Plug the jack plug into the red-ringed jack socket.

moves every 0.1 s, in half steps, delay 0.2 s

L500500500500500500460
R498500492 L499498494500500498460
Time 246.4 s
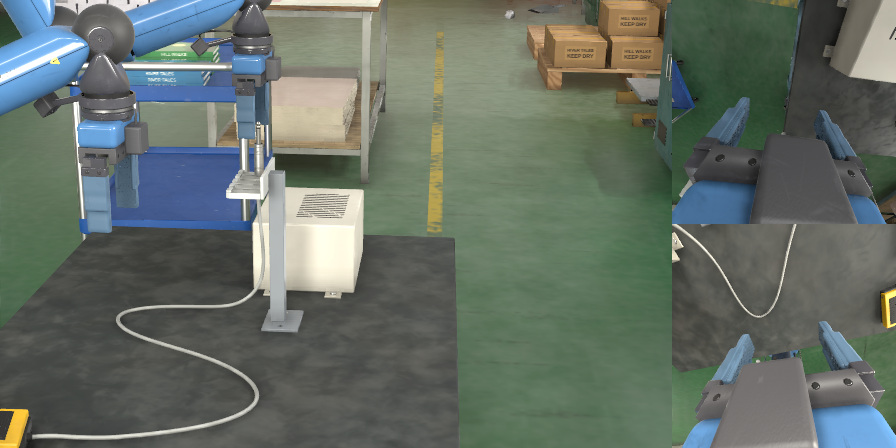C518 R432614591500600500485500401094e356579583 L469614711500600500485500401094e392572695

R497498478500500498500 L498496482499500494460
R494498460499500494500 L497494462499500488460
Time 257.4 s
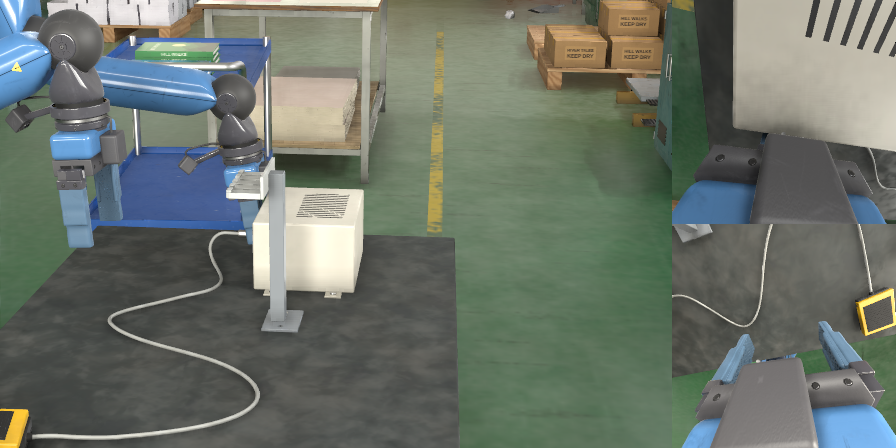C518 R430614576507600499485500401094e350580580 L472651674516599499491500400012e386575684

L512498499
L502498500
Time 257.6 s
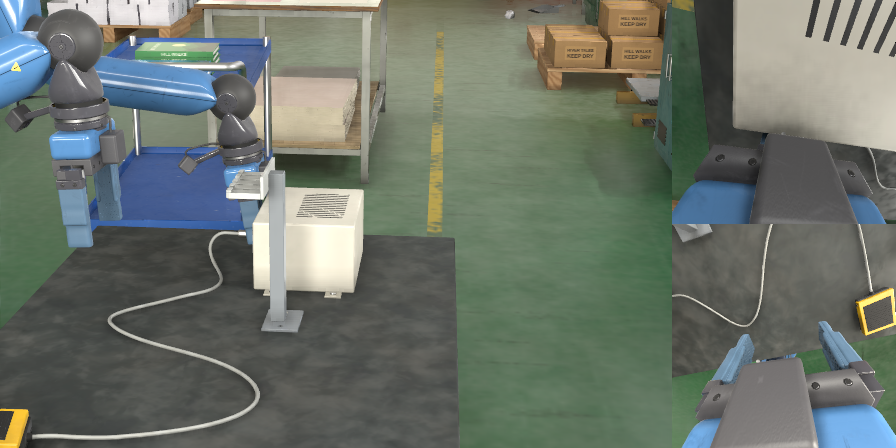C518 R430614576507600499485500401094e350580580 L472651674516599499491500400012e386575684

L498498500
L496498499
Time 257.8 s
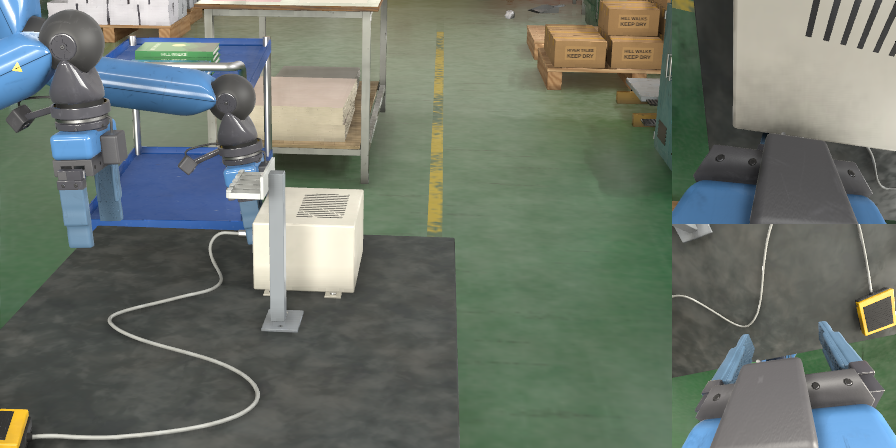C518 R431614576506600499485500401094e351580580 L472651674517599498491500400012e385575684

hold
hold
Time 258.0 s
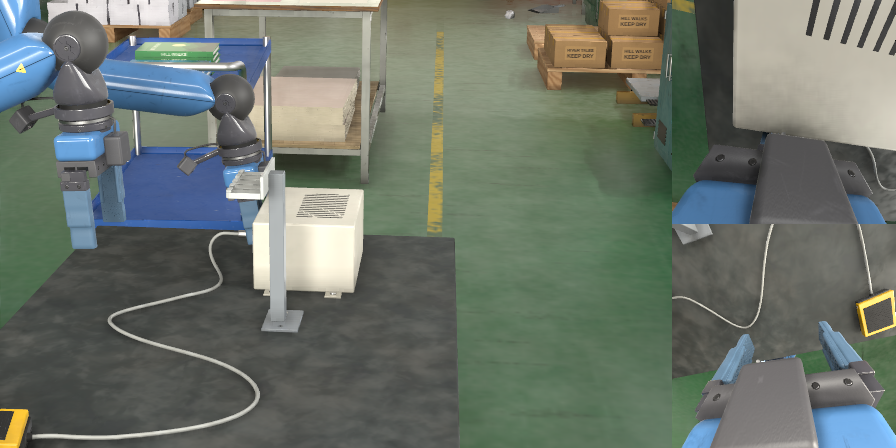C518 R431614576506600499485500401094e351580580 L472651674517599498491500400012e384575684

L498498499500500498520
hold
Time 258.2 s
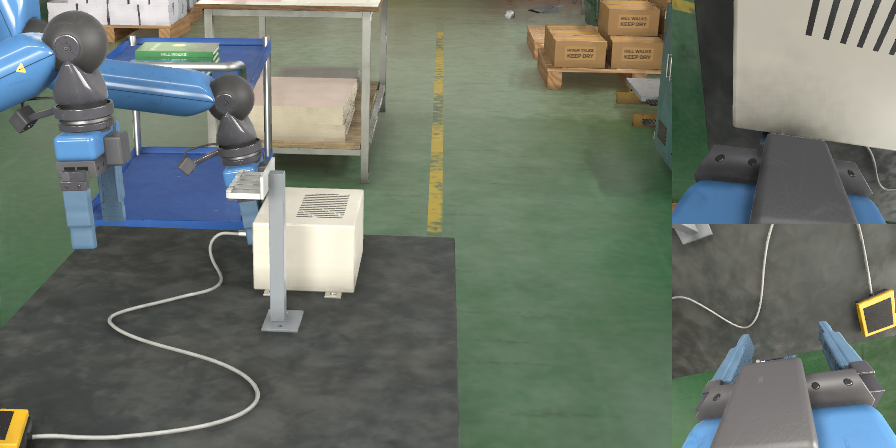C518 R431614576506600499485500401094e351580580 L472651674517599498491500400012e384575684

hold
hold
hold
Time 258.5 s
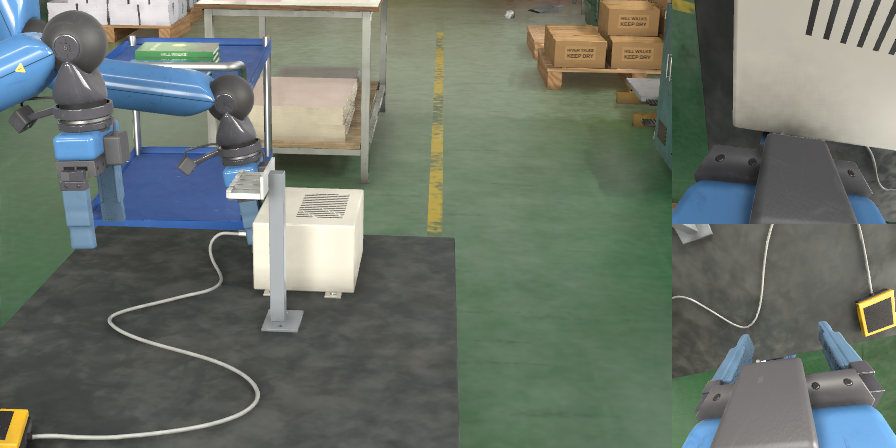C518 R431614576506600499485500401094e351580580 L472651674517599498491500400017e384575684

hold
L498496500500500500525
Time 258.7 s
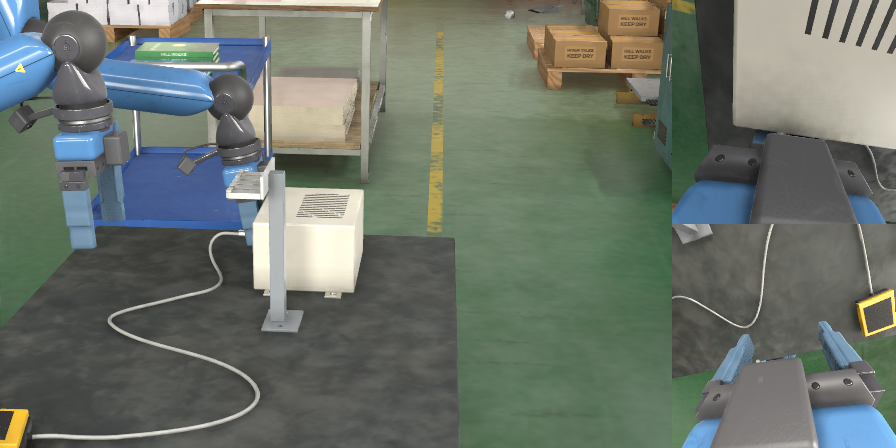C518 R430614576507600499485500401094e351579580 L472650674518598498491500400032e384576684

L496490501
L490476502500500498500
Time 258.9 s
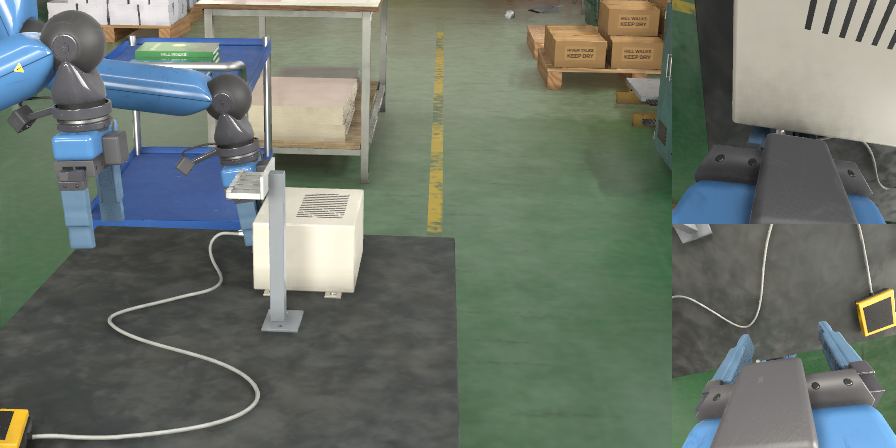C518 R430614576507600499485500401094e350580580 L472650674518598498491500400038e383576684

L480460503
L466444502501498494537
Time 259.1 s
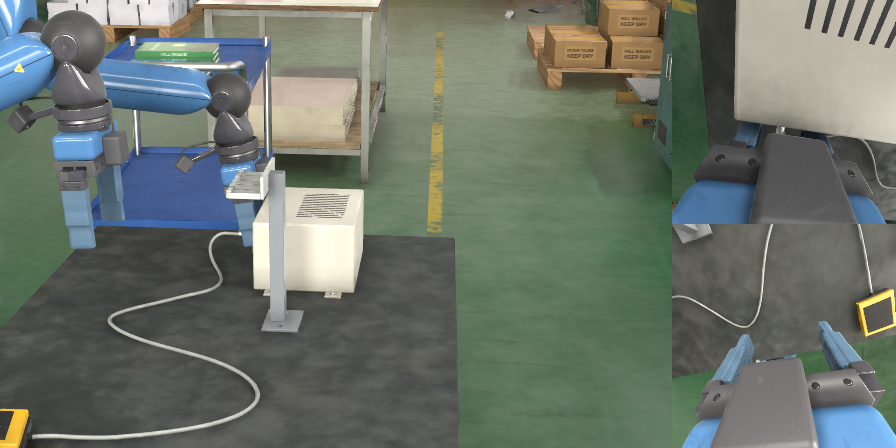C518 R431614576506600499485500401094e351580580 L471649674518598498491500400057e382576685

L451434504500498490500
L444432505499500488500
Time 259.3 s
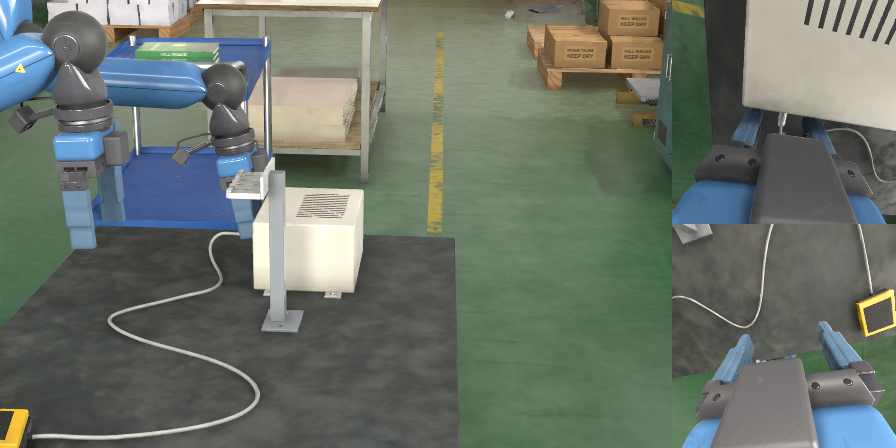C518 R431614576506600499485500401094e351580580 L469643675519598498491500400063e376578685

L444440505499500486500
L455454503499500488500
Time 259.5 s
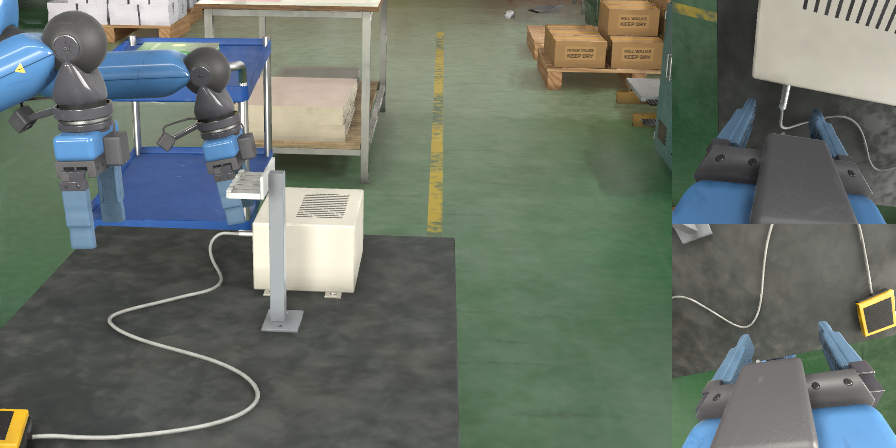C518 R430614576506600499485500401094e351580580 L463636675524597498492500400092e367579686

L472470503
L486484501499500496500
